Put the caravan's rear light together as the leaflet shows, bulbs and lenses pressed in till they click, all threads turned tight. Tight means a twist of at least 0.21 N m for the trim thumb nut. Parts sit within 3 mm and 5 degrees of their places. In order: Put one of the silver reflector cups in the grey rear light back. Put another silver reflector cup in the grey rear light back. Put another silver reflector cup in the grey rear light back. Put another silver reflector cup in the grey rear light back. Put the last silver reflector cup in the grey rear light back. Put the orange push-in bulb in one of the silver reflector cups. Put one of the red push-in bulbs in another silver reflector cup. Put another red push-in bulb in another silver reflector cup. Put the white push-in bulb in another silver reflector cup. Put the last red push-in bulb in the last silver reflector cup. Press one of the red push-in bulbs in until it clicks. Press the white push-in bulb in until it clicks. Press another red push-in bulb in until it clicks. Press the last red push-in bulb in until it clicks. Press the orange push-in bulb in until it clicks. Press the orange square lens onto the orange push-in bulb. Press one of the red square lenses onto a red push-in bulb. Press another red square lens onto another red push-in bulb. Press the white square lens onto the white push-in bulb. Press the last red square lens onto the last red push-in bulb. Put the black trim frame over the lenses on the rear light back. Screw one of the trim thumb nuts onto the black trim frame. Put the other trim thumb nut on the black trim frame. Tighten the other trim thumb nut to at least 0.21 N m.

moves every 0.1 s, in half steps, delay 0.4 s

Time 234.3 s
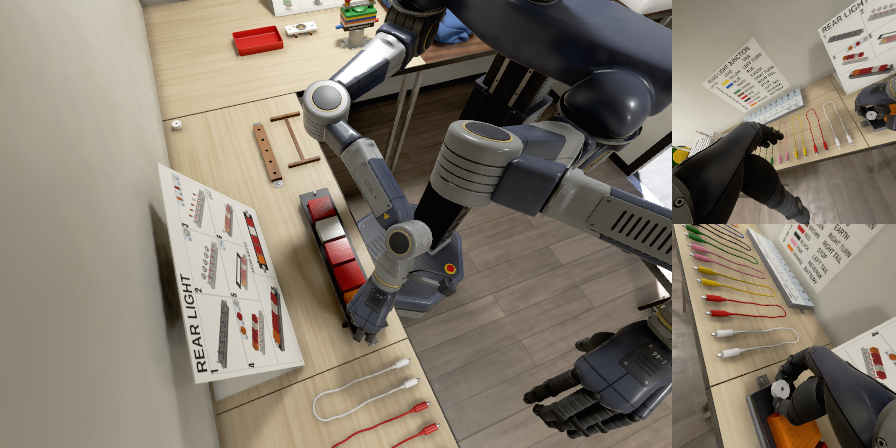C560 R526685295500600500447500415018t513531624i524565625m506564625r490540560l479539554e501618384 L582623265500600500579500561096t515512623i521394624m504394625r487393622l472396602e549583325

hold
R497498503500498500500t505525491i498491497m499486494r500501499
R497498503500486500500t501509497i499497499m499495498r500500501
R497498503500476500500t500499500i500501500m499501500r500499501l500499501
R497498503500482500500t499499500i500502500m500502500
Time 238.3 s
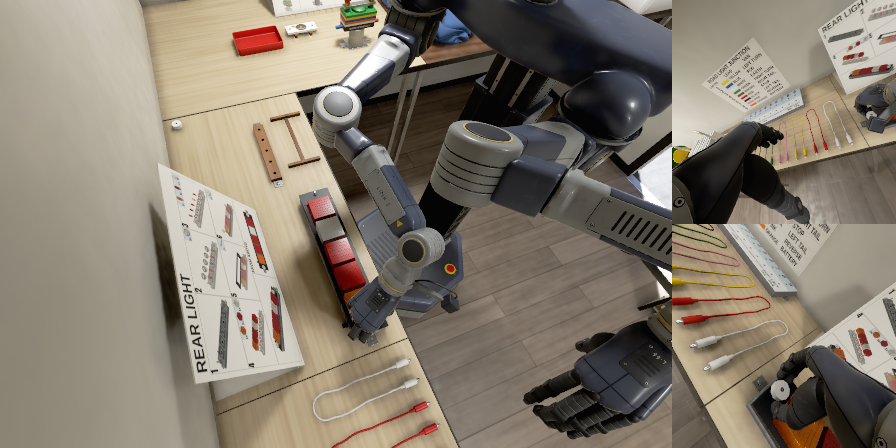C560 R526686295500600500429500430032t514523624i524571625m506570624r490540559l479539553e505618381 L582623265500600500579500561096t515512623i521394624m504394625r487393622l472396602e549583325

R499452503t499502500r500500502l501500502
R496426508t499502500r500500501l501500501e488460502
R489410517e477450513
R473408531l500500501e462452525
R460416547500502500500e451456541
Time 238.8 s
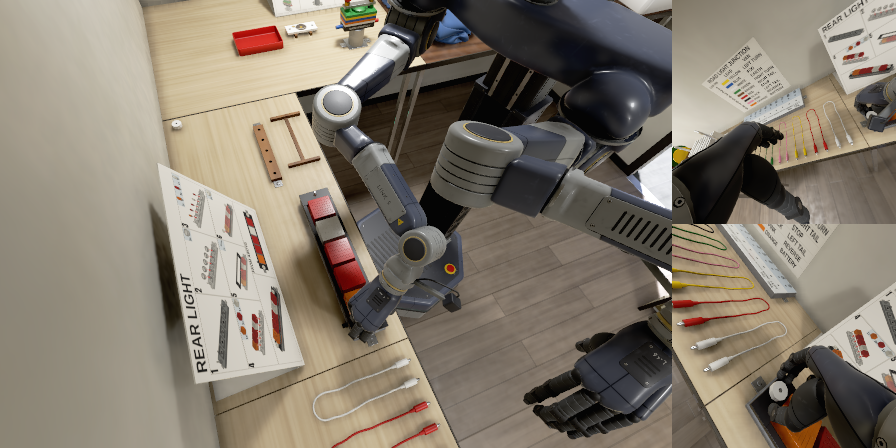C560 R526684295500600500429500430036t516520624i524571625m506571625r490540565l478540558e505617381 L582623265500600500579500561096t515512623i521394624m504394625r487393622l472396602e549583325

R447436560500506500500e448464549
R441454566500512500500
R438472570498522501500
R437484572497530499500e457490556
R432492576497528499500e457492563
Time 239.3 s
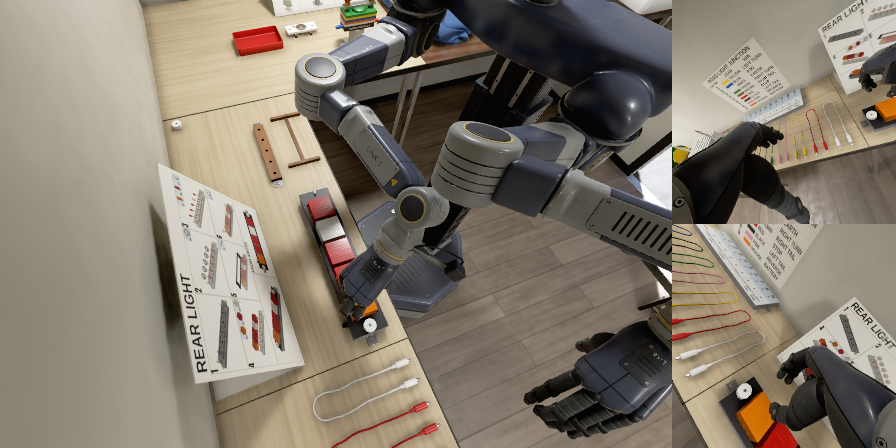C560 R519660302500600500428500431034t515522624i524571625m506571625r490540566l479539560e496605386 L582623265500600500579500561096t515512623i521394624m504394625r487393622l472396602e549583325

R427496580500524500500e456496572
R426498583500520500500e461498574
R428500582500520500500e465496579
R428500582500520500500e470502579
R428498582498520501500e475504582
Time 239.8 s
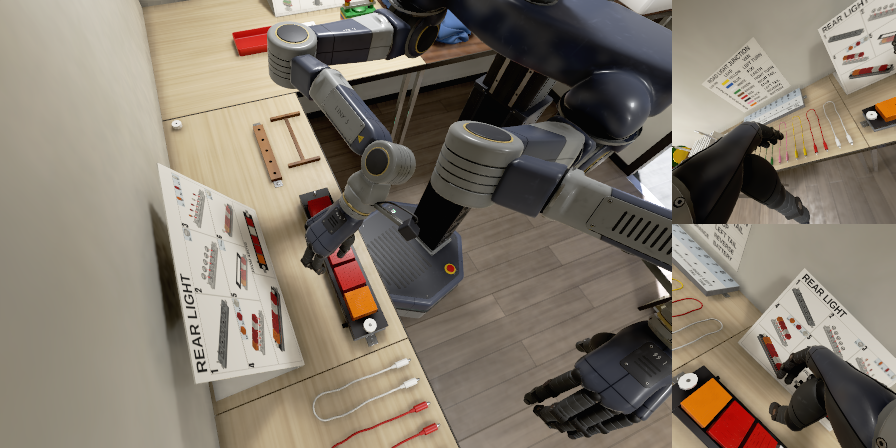C560 R501655322500600497415499448034t515522624i524571625m506571625r490540566l478539560e483601403 L583623265500600500579500561096t515512623i521394624m504394625r487393622l472396602e549583325

R430498581498520501500e480502584
R430500581500518500500e486498588
R427500580499518498500e494498581
R427500580500520500500e497500580
R429498579498520501500e502502580
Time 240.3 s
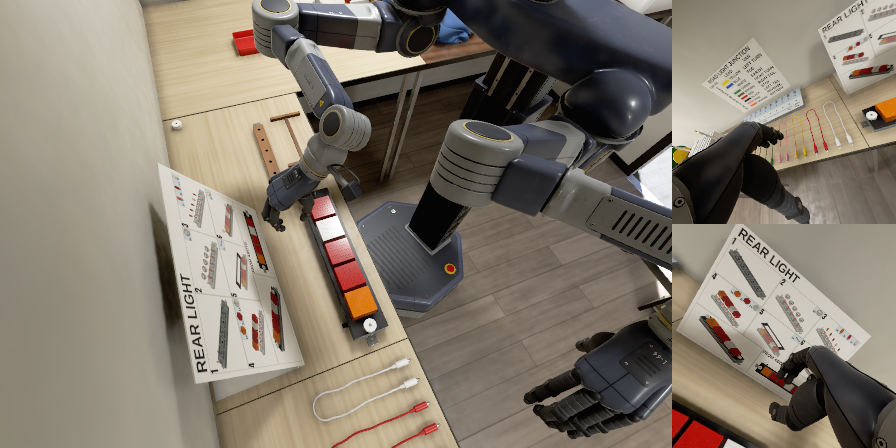C560 R483654342499600496407498464034t515522624i524571625m506571625r490540566l478539560e474600425 L582623265500600500579500561096t515512623i521394624m504394625r487393622l472396602e549583325

R429498579498520501500e507502576
R428498582498520501500e511504577
R428498582498520501500e515502569
R429500579500520500500e516504567
R429500579500518500500e518502555
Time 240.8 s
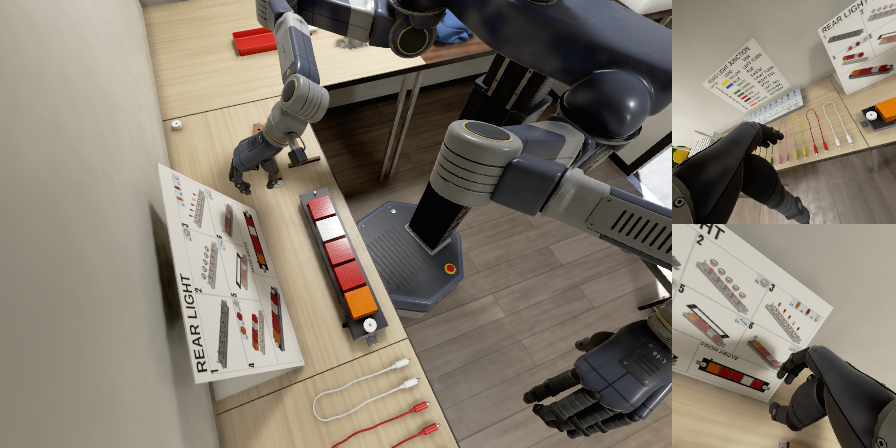C560 R460655366499600495401498483034t515522624i524571625m506571625r490540566l478539560e472600449 L582623265500600500579500561096t515512623i521394624m504394625r487393622l472396602e549583325

R429498579498518501500e519506553
R427498580498520501500e518504544
R429498579498520501500e518502538
R430498581498520501500e517506534
R430498581498520501500e516506531
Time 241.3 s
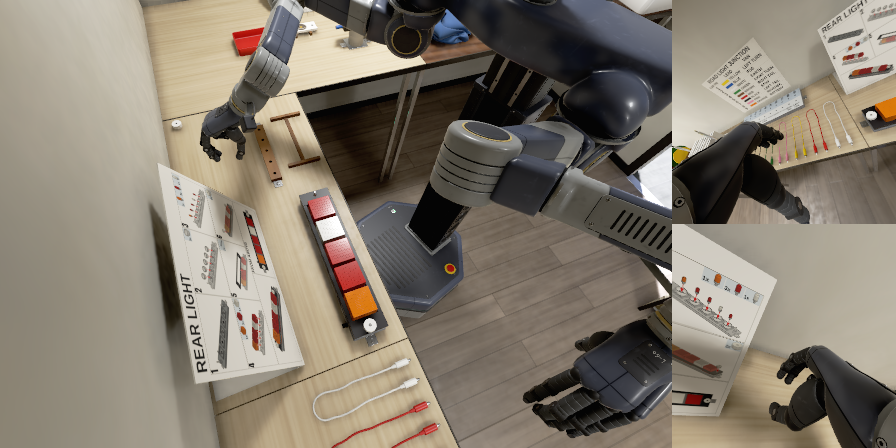C560 R440655388498600494400498502034t515522624i524571625m506571625r490540566l478539560e477601468 L582623265500600500579500561096t515512623i521394624m504394625r487393622l472396602e549584325

R429498579498520501500e513504523
R429500579500520500500e507508512
R429498579500520500500e505506509
R431500579498522501500e501504502
R431502579498524501500e496508495
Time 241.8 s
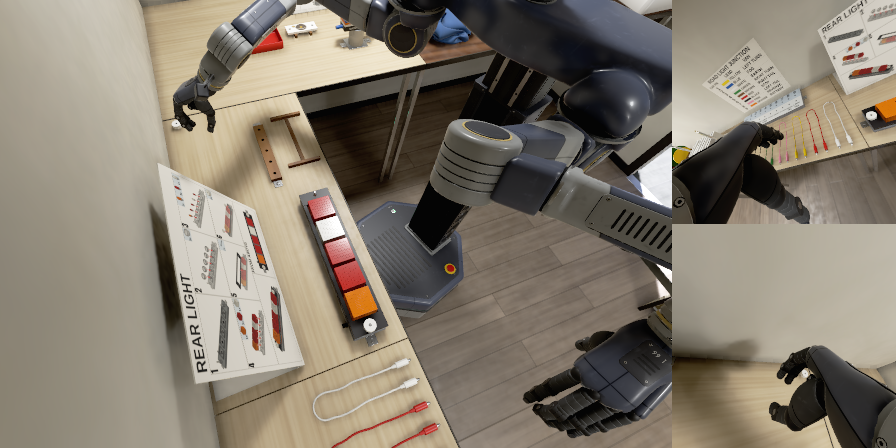C560 R420655411497600492402499520034t515522624i524571625m506571625r490540566l478539560e482602480 L582623265500600500579500561096t515512623i521394624m504394625r487393622l472396602e549583325

R438508570498528501500e490510484
R446518561498532501500e488514479
R450530555499522503500e489520481
R454542553e493526488
R462556546
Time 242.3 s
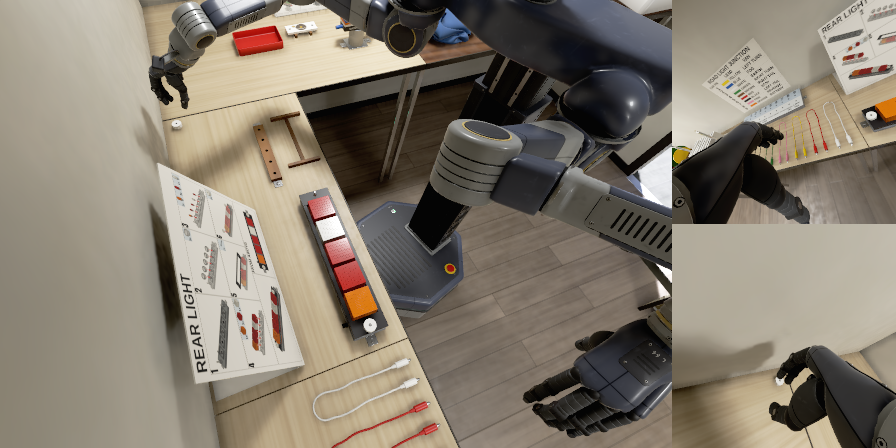C560 R400655432497600491409500541034t515522624i524571625m506571625r490540566l478539560e483604482 L582623265500600500579500561096t515512623i521394624m504394625r487393622l472396602e549583325

R469568537
R477576525
R487578516
R496566506e496532482
R501550502e497520486
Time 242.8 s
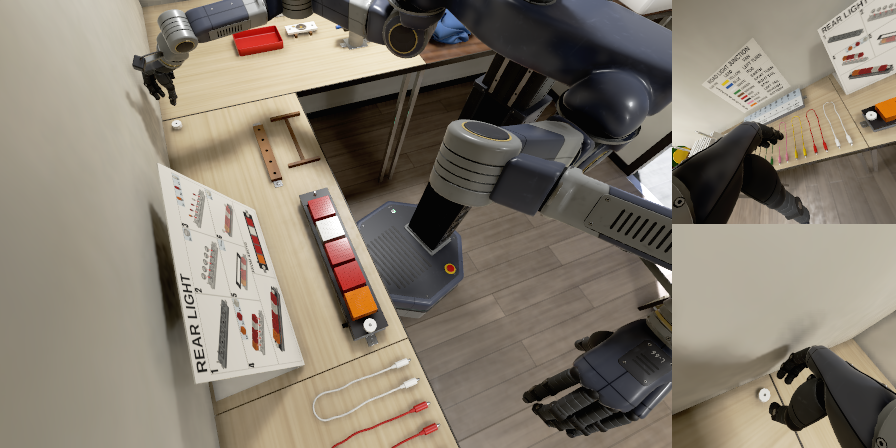C560 R387667447495599491415501552034t515522624i524571625m506571625r490540566l478539560e481610478 L582623265500600500579500561096t515512623i521394624m504394625r487393622l472396602e549583325

R503526501
R503508501
R502498499
hold
hold
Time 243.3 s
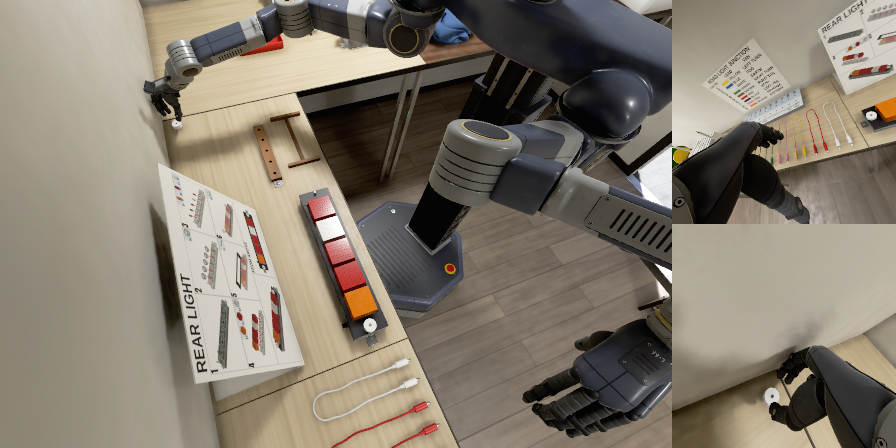C560 R383685450495599491414500552034t515522624i524571625m506571625r490540566l478539560e480620474 L582623265500600500579500561096t515512623i521394624m504394625r487393622l472396602e549583325

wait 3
R506496498
R505496496
R504496499
hold
hold
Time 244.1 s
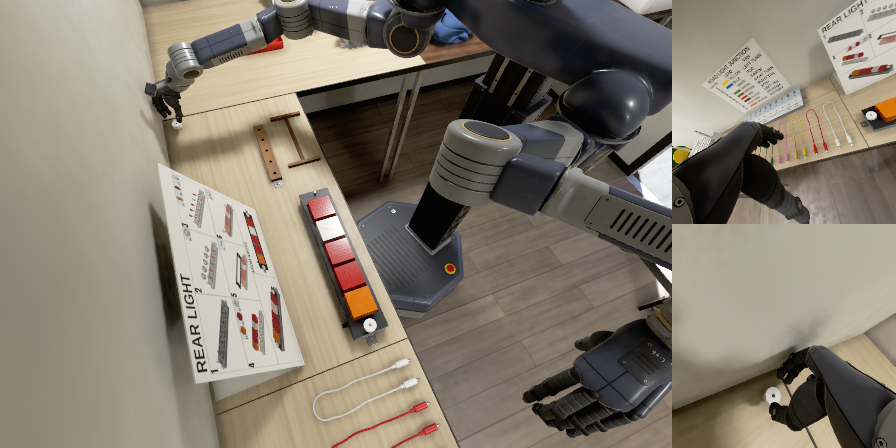C560 R383686450495599491415500552034t515522624i524571625m506571625r490540566l478539560e480620474 L582623265500600500579500561096t515512623i521394624m504394625r487393622l472396602e549583325

R503512501
R503526501
R504532499
R504530499t500504500i500497500m500496500
R503520501t500505500i500496500m500495500
Ri500496500m500495500
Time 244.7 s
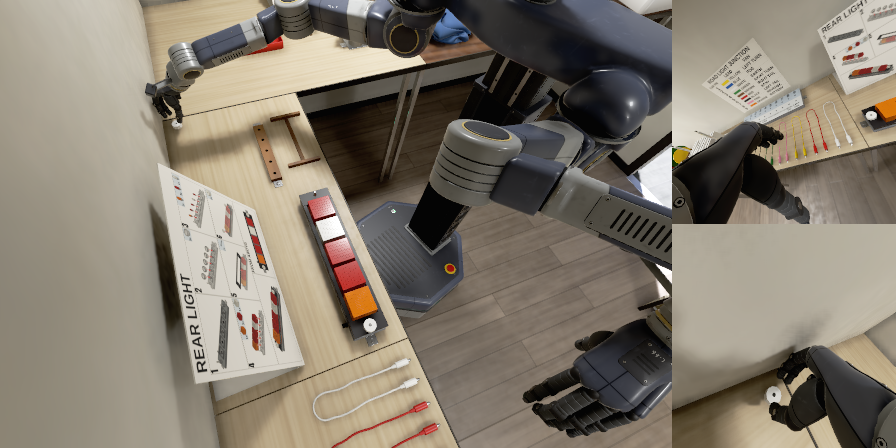C560 R384687450495599491415500552034t515522624i524571625m506571625r490540566l478539560e480621474 L582623265500600500579500561096t515512623i521394624m504394625r487393622l472396602e549583325

R503498501t500504500i500496500m500495500
Rt500504500i500496500m500495500
Rt500499500i500496500m500499499
Ri500496500m500500499
Rt500505499i499500500m500497499
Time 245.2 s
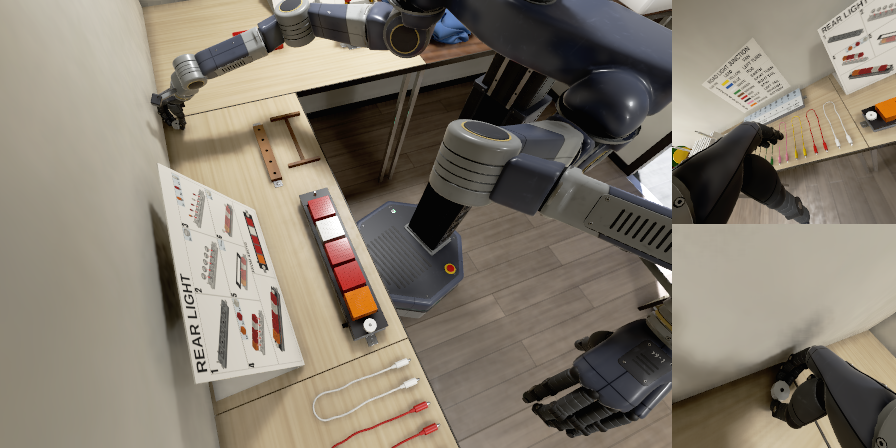C560 R384694450495599491414500552026t515526624i524567625m506567625r490540566l478539560e480625472 L582623265500600500579500561096t515512623i521394624m504394625r487393622l472396602e549583325

R504494499t501514497i499498499m500493498r500501498l500500498
R506476498t501515497i499497499m500493498r500500497l501500497
R509456497i499495499r500500497
R529438485i499495498m500492497r500500497l501501497e506464528
R549432471500498500500i499494498r500500497
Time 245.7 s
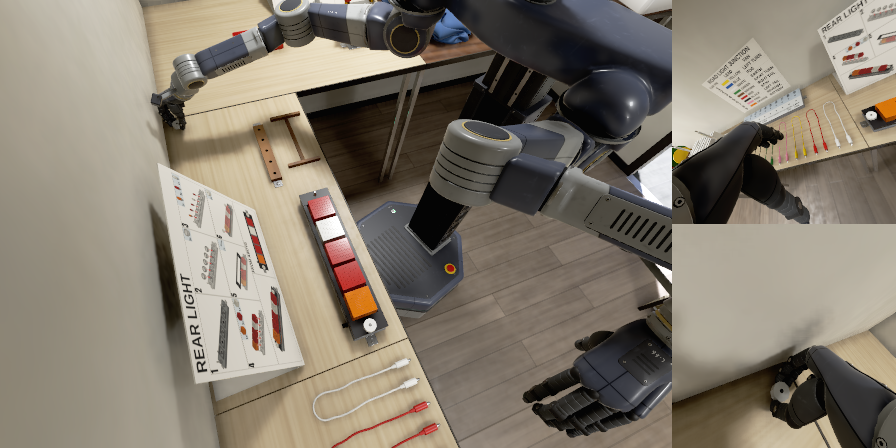C560 R384694450495599491415500552023t515526624i524563625m506564625r490540566l478539560e480625472 L582623265500600500579500561096t515512623i521394624m504394625r487393622l472396602e549583325

R563442464500494500500t501513496m499491497r500500497l500500498
R571462457499486498500t501515495i499494498r500500497l500500498
R573478456499476498500t501517495i499493498m499490496l500500498e522486537
R575486455500468500500r500501497l500501498e524490536
R582492451500468500500l500501498e525496533
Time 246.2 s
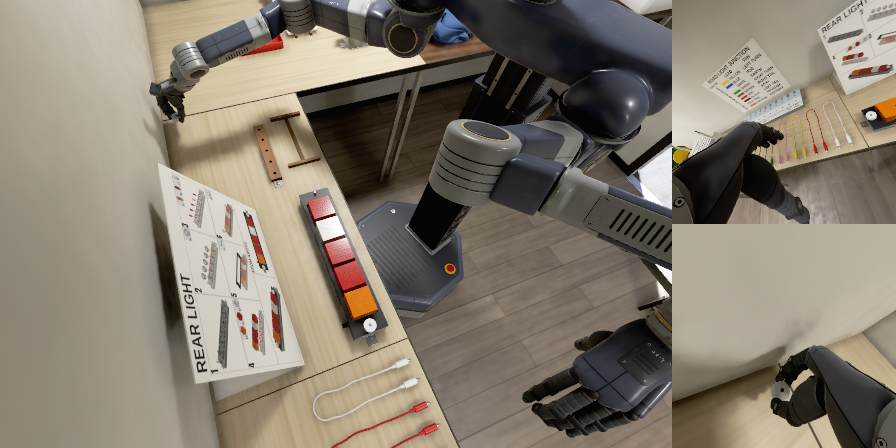C560 R389682446494599491414499551020t515528624i524563625m507564625r490540561l479540555e482618479 L582623265500600500579500561096t515512623i521394624m504394625r487393622l472396602e549583325

R589496446499470498500e520498525
R591498445499474498500r499501499l500501499e515496518
R593498445499476498500e514500516
R593498445500476500500e511500513
R593500445500476500500t500517495r500502499e504500505
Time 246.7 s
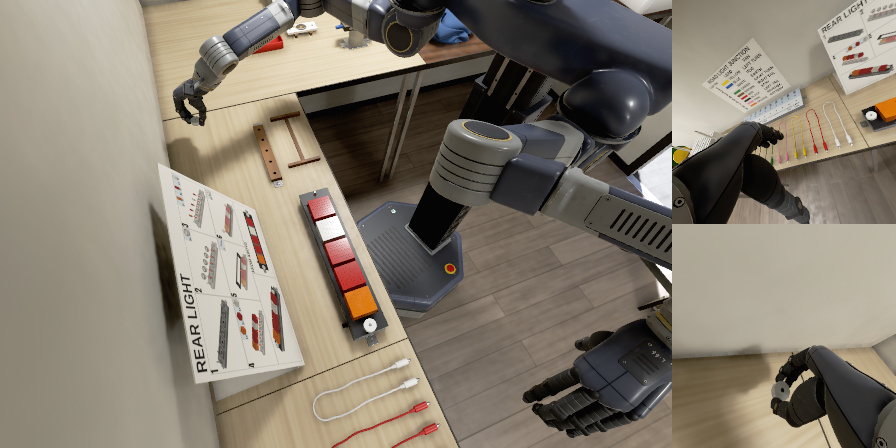C560 R409676434496599491405499531020t516528624i524563625m506564625r491541557l479541552e489615490 L582623265500600500579500561096t515512623i521394624m504394625r487393622l472396602e549583325

R591500445499476498500e500502500
R591498445499474498500e499506496
R591498445500474500500e492502490
R593500445500476500500
R593500445499476498500
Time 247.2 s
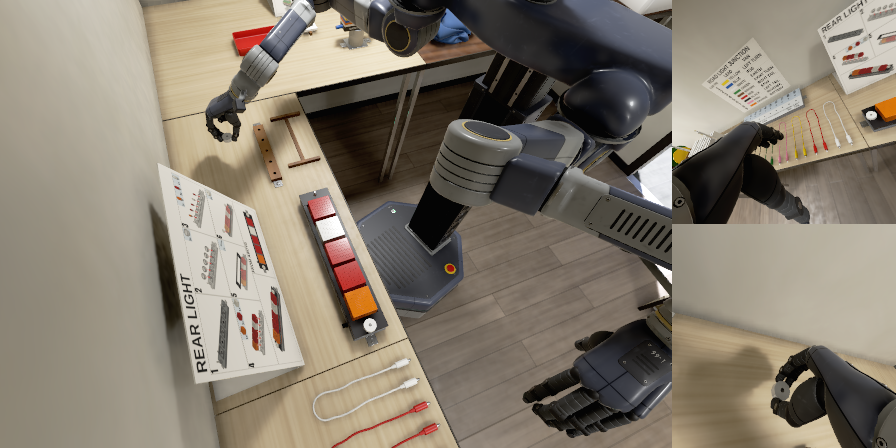C560 R432675420498599490401499510020t516528624i524563625m506564625r490542556l478542551e493614494 L582623265500600500579500561096t515512623i521394624m504394625r487393622l472396602e549584325

R591498445499476498500e478506474
R589500446500472500500e474506465
R585500447500470500500e474508463
R575500455500466500500e480506469
R565502461500466500500e483502472
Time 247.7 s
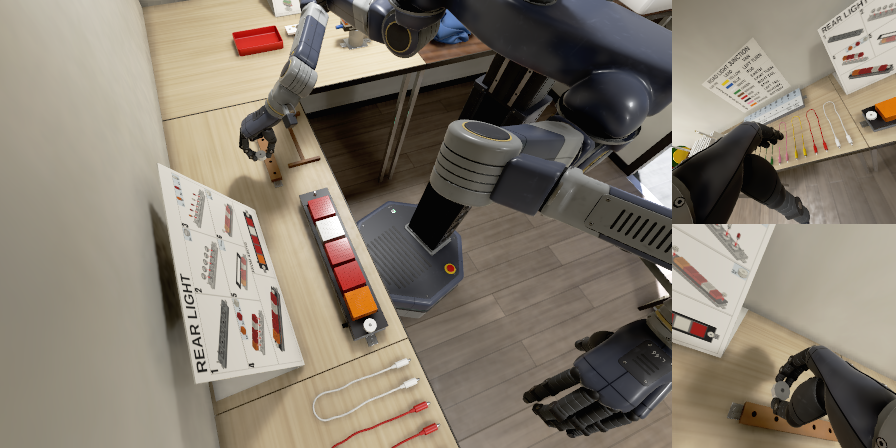C560 R456675405501600490401499487020t515528624i524563625m506564625r490543556l478542551e491616491 L582623265500600500579500561096t515512623i521394624m504394625r487393622l472396602e549584325

R565504461499480498500e475512456
R566506461499494498500
R558512466
R542514476
R523510487
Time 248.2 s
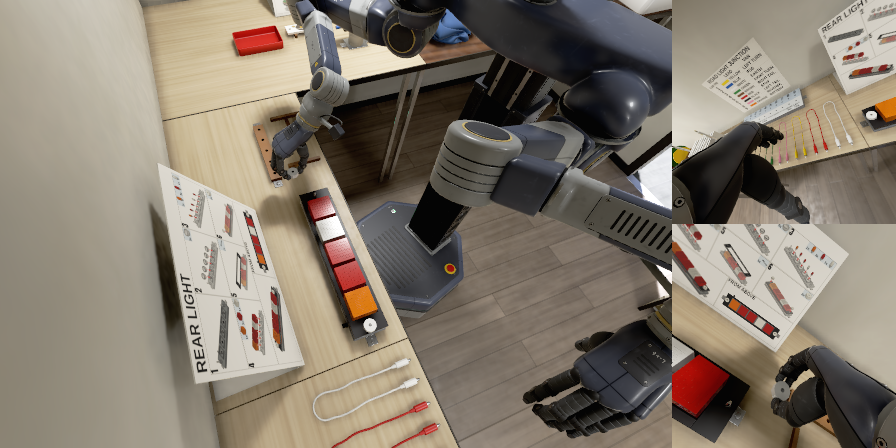C560 R480676390504600491410499457020t515528624i524563625m506564625r490543556l478542551e485617483 L582623265500600500579500561096t515512623i521394624m504394625r487393622l472396602e549583325

R509504497
hold
hold
hold
hold
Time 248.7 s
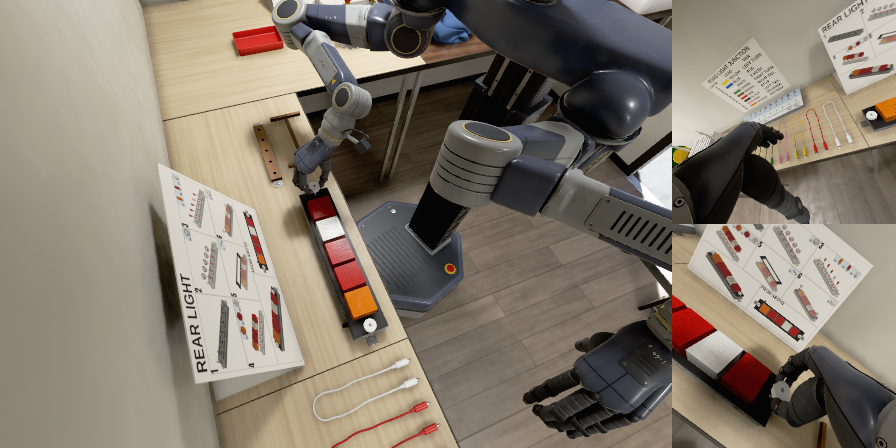C560 R493679382505599491411500454020t515529624i524563625m506564625r490543556l478542551e479624469 L582623265500600500579500561096t515512623i521394624m504394625r487393622l472396602e549583325

hold
R501500502
R499500503t500516495i499494498m500489495
hold
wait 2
R502506499
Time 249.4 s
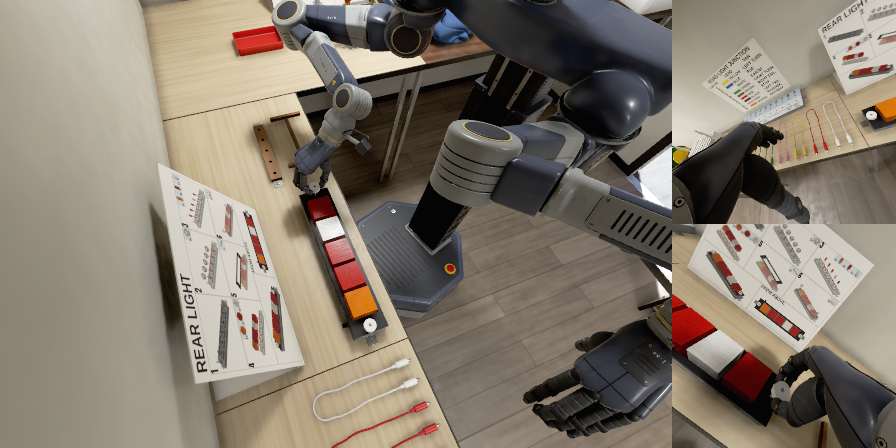C560 R493679382505599491411500454020t515528624i524563625m506564625r490543556l478542551e479625469 L582623265500600500579500561096t515512623i521394624m504394625r487393622l472396602e549583325

R502512499
R502514499
R502512499e497500499
R503508501
hold
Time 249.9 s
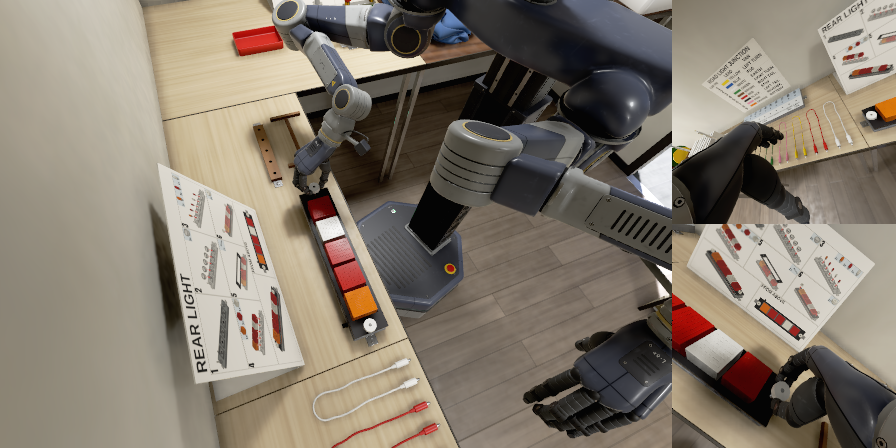C560 R493680382505599491411500454020t515528624i523563625m506563625r490543556l478542551e479625470 L582623265500600500579500561096t515512623i521394624m504394625r487393622l472396602e549583325

hold
hold
R500506500
R500514500500502500500
R503512501500516500500
R503504501500532500500
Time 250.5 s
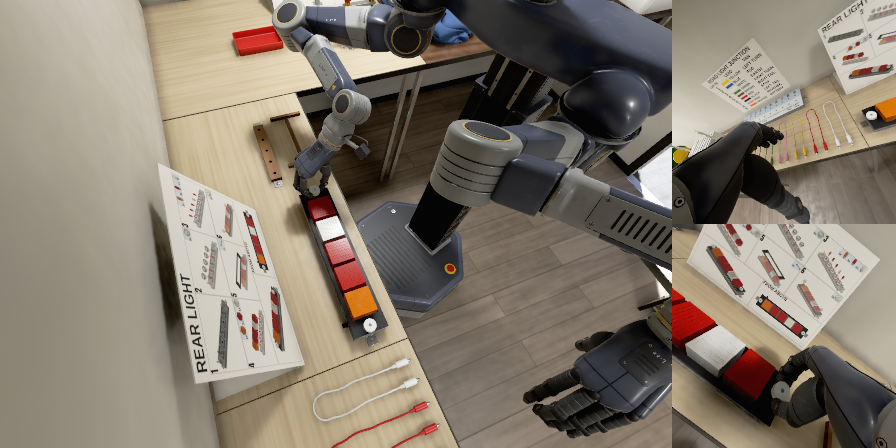C560 R493682382505599491411500454020t515528624i523563625m506563625r490543556l478542551e479626469 L582623265500600500579500561096t515512623i521394624m504394625r487393622l472396602e549583325

R501502502500538500500
R501502502500538500500t500513497i500497499m500492497e498532454
R501502502500524500500t500504499i500499500m500497499
Rt500499500i500501500m500501500
Rt501498500i500502500m500502500
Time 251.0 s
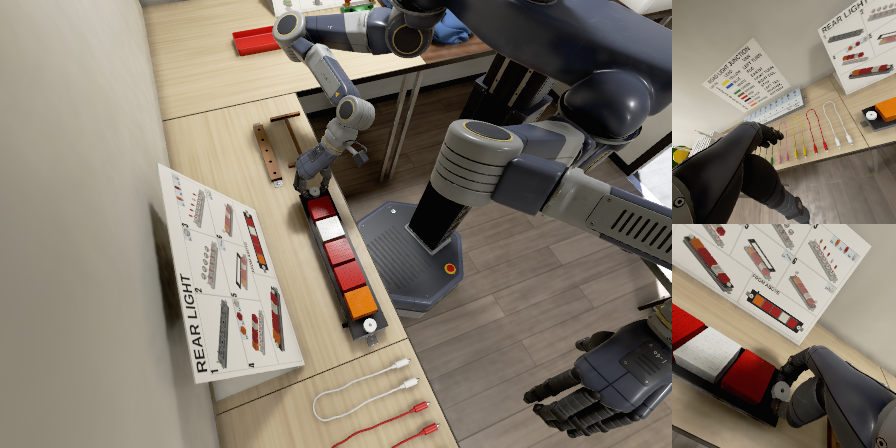C560 R493684382504599490406500465020t515528624i523563624m506563625r490543556l478542551e479631465 L582623265500600500579500561096t515512623i521394624m504394625r487393622l472396602e549583325

Rt501497500i500504500m500503500
hold
Rt500499500i500501500
R503498501i500501500m500502500r500498504l501498502
R503498501503500501500i500502500r500499503l500499503
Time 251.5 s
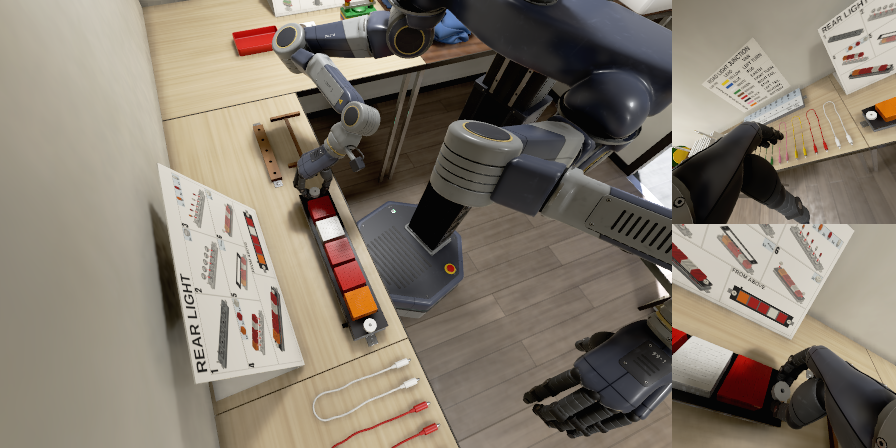C560 R493685382502599490402500482024t515525624i524564624m506565625r490543556l478542551e479635460 L582623265500600500579500561096t515512623i521394624m504394625r487393622l472396602e549584325

R502498499511500502500t500501500i500502501m500502500r500498507l500498506
R500498496518500504500i500502501r500499504
R493498488514500503500l500500503
R491496482r500500502l501500502
R510496492
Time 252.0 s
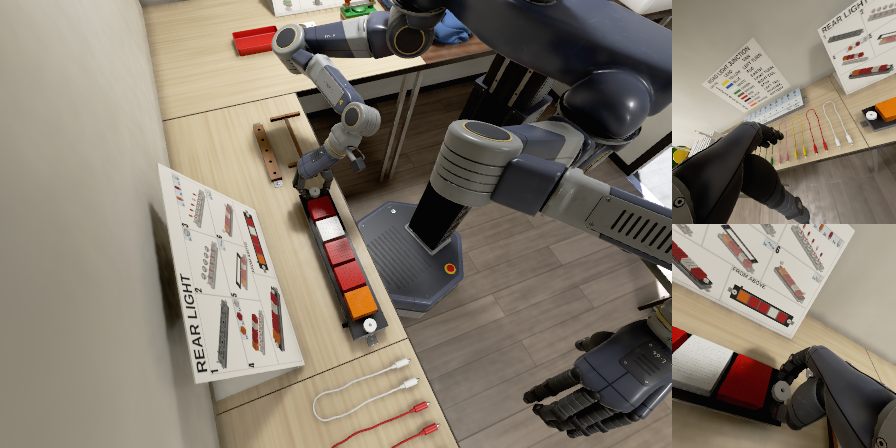C560 R493685382502600492402500482029t515524624i524568625m506568625r490542559l478541554e479635459 L582623265500600500579500561096t515512623i521394624m504394625r487393622l472396602e549583325

R528498507t501503500r500500502
R521500533500500500500r500500502l500500501
R500500551m500499500e503484550
R480500537
R469500507i499496499
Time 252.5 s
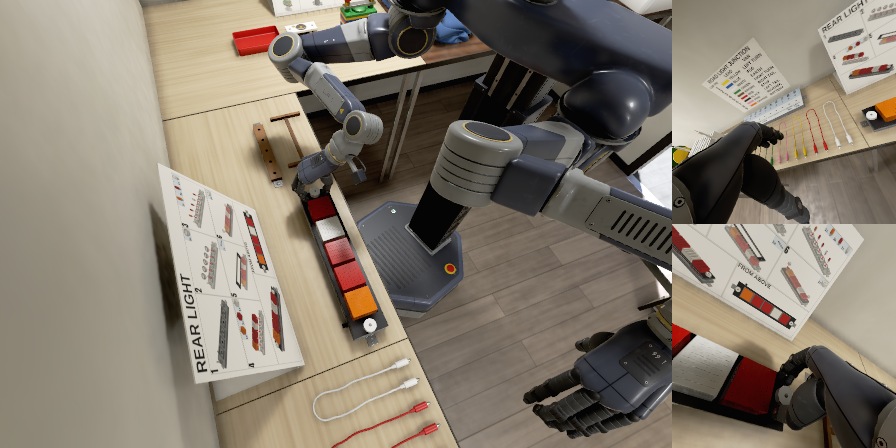C560 R494684380500600500402500482030t514524624i524569626m506569625r490541564l479539559e478635450 L582623265500600500579500561096t515512623i521394624m504394625r487393622l472396602e549583325

R481500473
R504498452r500499500
R525498463
R535500491t506504499e501510468
R522500530t504503499e501498515
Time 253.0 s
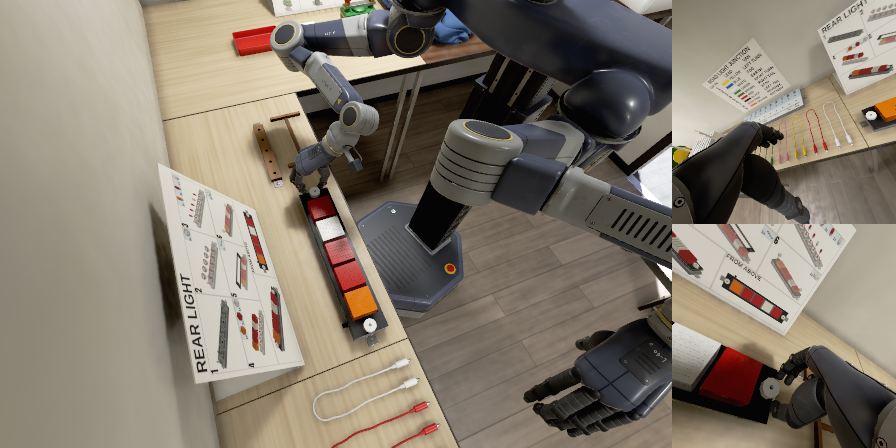C560 R490684385500600500402500482029t515525625i524569625m506569625r490541566l478539559e478633458 L582623265500600500579500561096t515512623i521394624m504394625r487393622l472396602e549583325

R500498553t501501500e504488552
R478498540
R469500509
R481500473t499500500
R503500450
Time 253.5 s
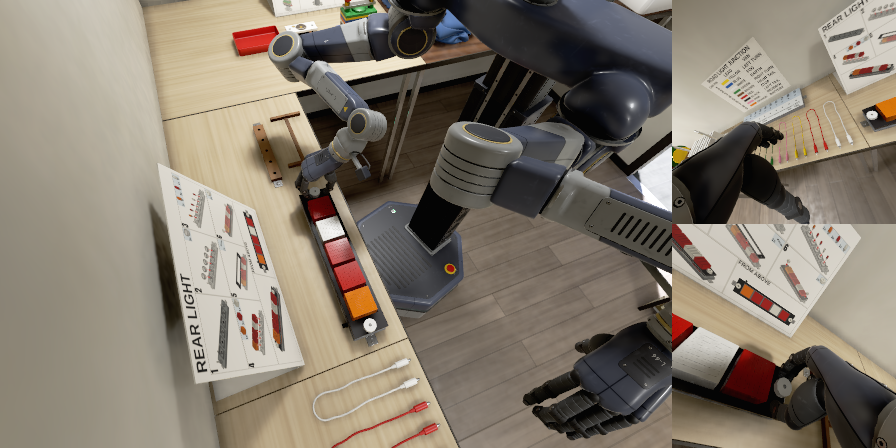C560 R495684383500600500402500482032t516525624i524572626m506572626r490540566l478539559e478635451 L582623264500600500579500561096t515512623i521394624m504394625r487393622l472396602e549583325

R525500463
R534498494t506504500e501506468
R522498530t504503500
R500498551t501501500
R478500540
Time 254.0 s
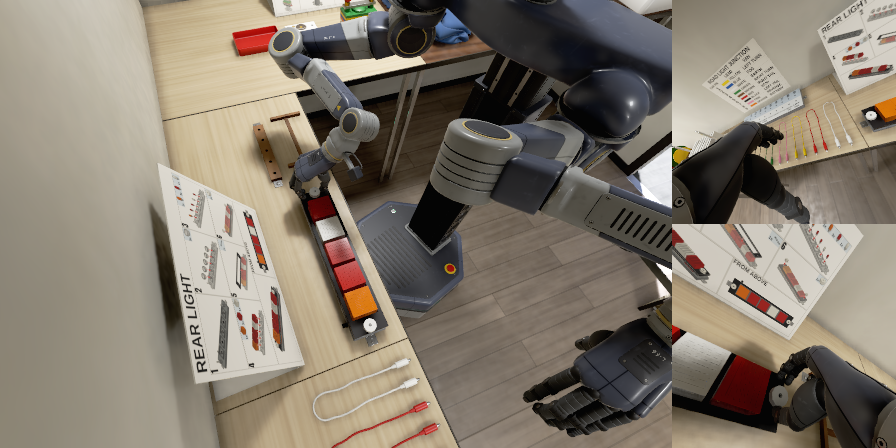C560 R492684380500600500402500482034t511520625i524569625m506569625r490540566l478539559e478634453 L582623265500600500579500561096t515512623i521394624m504394625r487393622l472396602e549583325

R469500509t499500500
R481500473
R503500450e492504443
R525500465
R534498494t506505500
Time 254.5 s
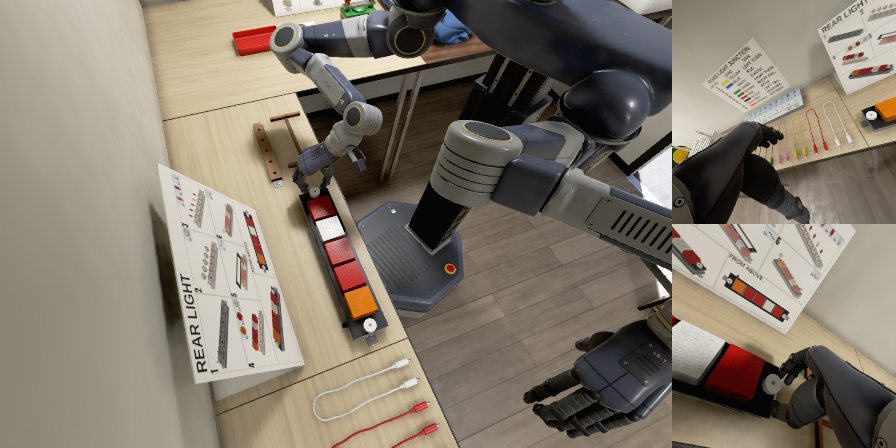C560 R492684386500600500402500482030t516524624i524570625m506569625r490540566l478539559e478633457 L582623265500600500579500561096t515512623i521394624m504394625r487393622l472396602e549583325

R522500530
R500500551t501501500
R478500540
R467498514e499480532
R477498500
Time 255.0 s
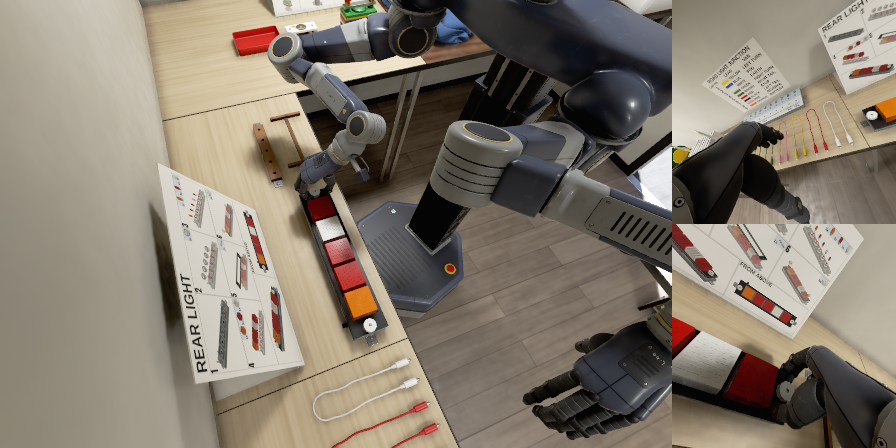C560 R495684380500600500402500482031t515524625i524569625m506572626r490540566l478539559e477635450 L582623264500600500579500561096t515512623i521394624m504394625r487393622l472396602e549583325

hold
hold
R501498502
R501498497
R507500474
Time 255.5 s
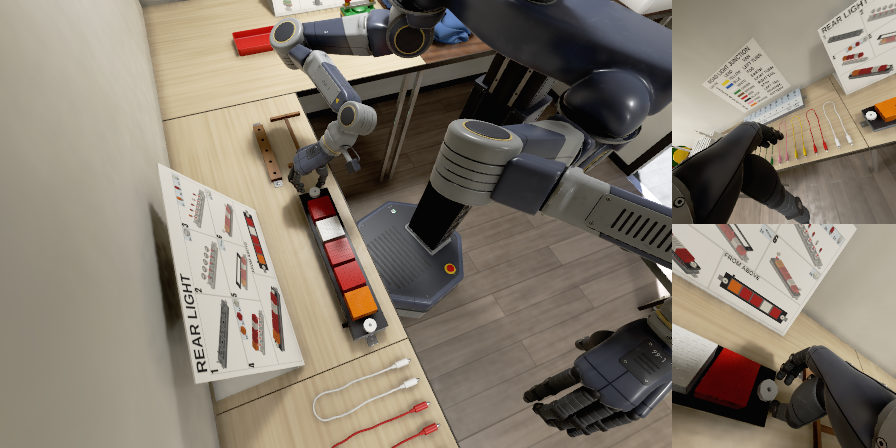C560 R490684386500600500402500482029t515525625i524569625m506569625r490540566l478539559e478632459 L582623265500600500579500561096t515512623i521394624m504394625r487393622l472396602e549583325

R514500452
R527498464
R533498492e499506468
R522500530
R500500551
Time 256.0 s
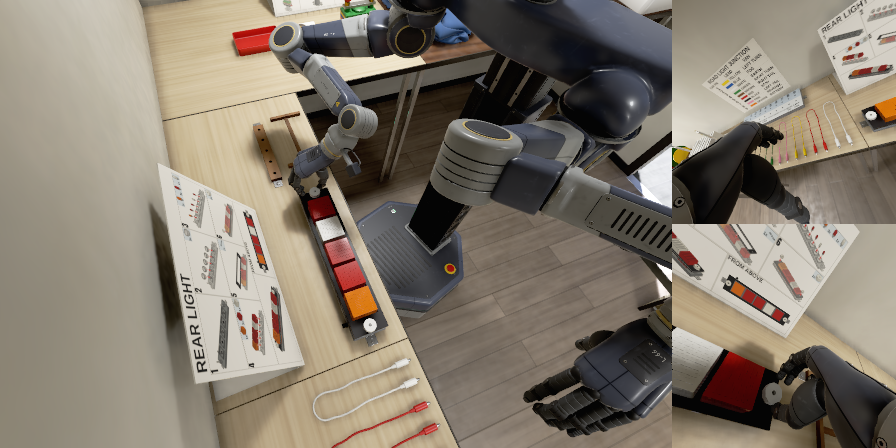C560 R490684384500600500402500482030t513524625i524569625m506569625r490540566l478539559e478633456 L582623265500600500579500561096t515512623i521394624m504394625r487393622l472396602e549583325

R478500540
R469500509
R481500473
R503500450e492506443
R525498463e494508444
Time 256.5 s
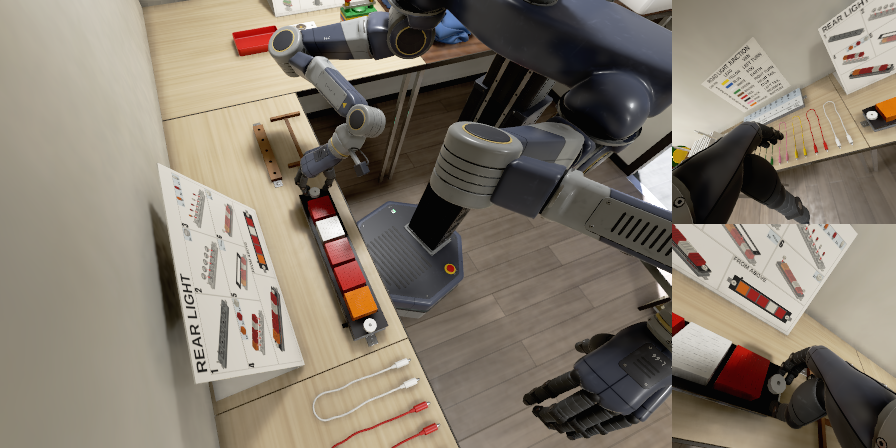C560 R494684386500600500402500482031t515524625i524572626m506570625r490540566l478539559e478634455 L582623265500600500579500561096t515512623i521394624m504394625r487393622l472396602e549583325

R534498494e502510470
R522500530t503503499e504502516
R500500553t500501500
R478500540
R469500509
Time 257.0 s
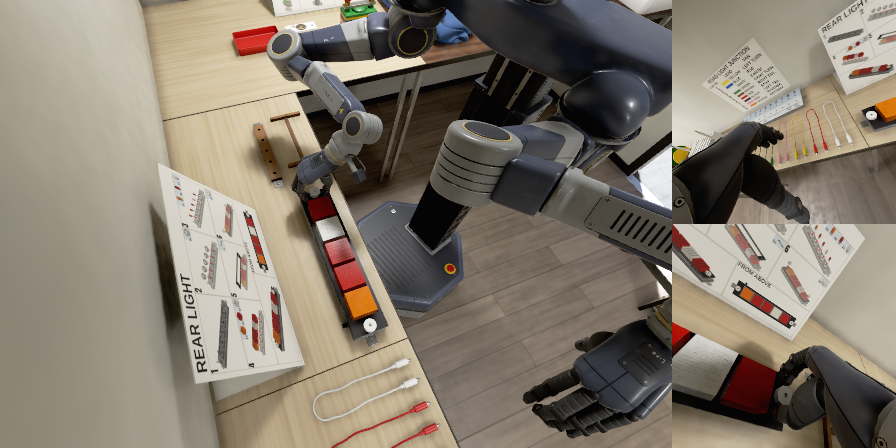C560 R494684379500600500402500482031t514523625i524569625m506569625r490540566l478539559e477634450 L582623265500600500579500561096t515512623i521394624m504394625r487393622l472396602e549584325

R481498471
R503500450
R525500465e497510446
R534498494t507505499e499506468
R522498530e503500514
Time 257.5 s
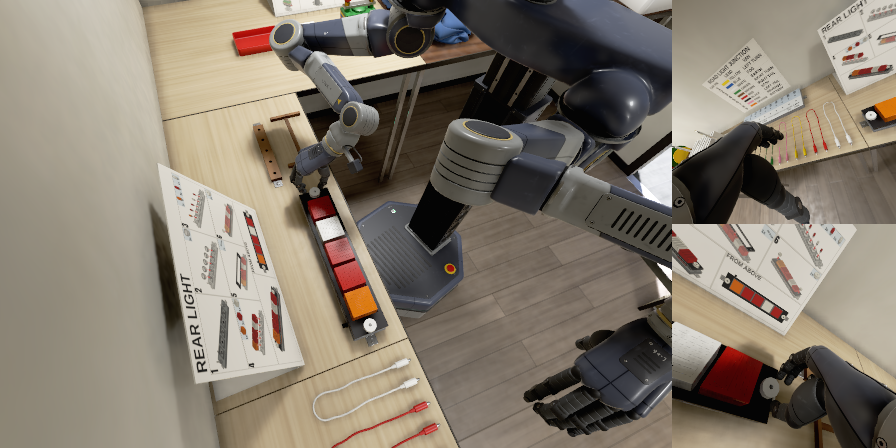C560 R490684385500600500402500482029t515525625i524569625m506569625r490540566l478539559e478632458 L582623265500600500579500561096t515512623i521394624m504394625r487393622l472396602e549583325

R500500551t501500500e506492551
R478500540t499499500e504482552
R469500509
R481500471
R503500450
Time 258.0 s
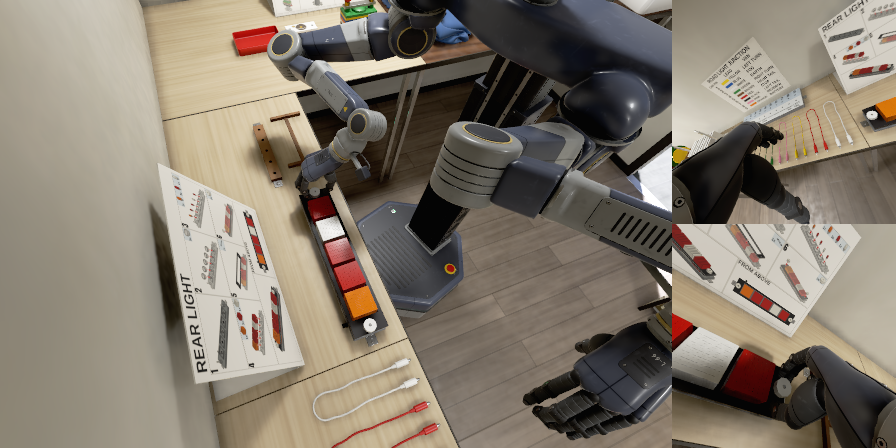C560 R495684383500600500402500482031t516525624i524572626m506572626r490540566l478539559e477634451 L582623264500600500579500561096t515512623i521394624m504394625r487393622l472396602e549583325

R525498465
R534498494t506505500
R522500530e503500514
R500500553t501501500e502484552
R478500540
